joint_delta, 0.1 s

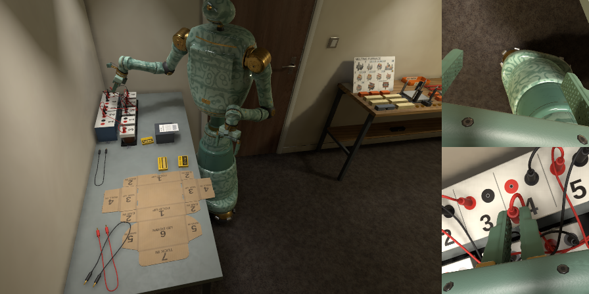R joints -16 34 39 112 58 -103 66, 303 -612 205, 33 -39 -86, -80 -60 -4, 11. L joints -14 15 -9 132 55 -127 63, 283 237 121, 19 0 -98, 0 -100 1, 110. Torso joints 479. Base. Camera 1256 755 1036, -67 -38 -64, -53 84 6

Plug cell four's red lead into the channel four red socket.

R521488437420286728417489 B500500500
